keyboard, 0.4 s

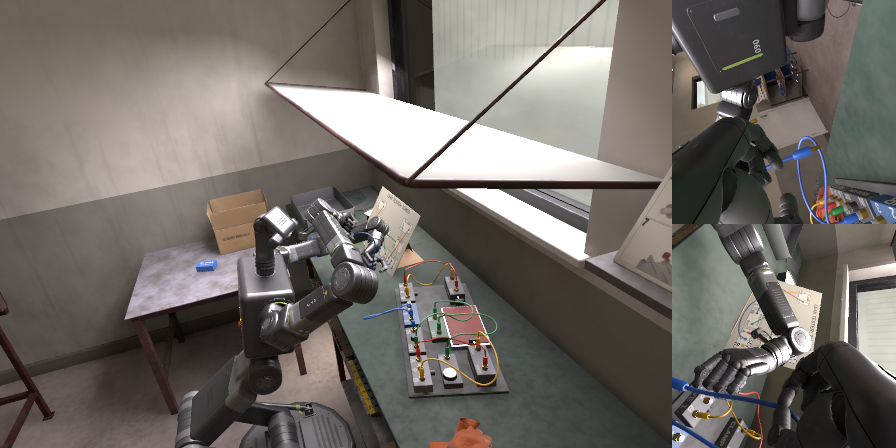R -21 675 1294, 61 79 5, -7 0 100, 0, tips 19 37 107, 20 51 109, 7 45 63, -10 43 55, -22 42 50. L 47 855 1332, 36 46 -81, 91 1 41, 14, tips 17 -26 107, 17 -67 108, 6 -44 74, -10 -40 67, -21 -39 59. Base. Camera 1025, -6 42 90, 99 13 0

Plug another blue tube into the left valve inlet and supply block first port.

L> a20 f23 s39 k4
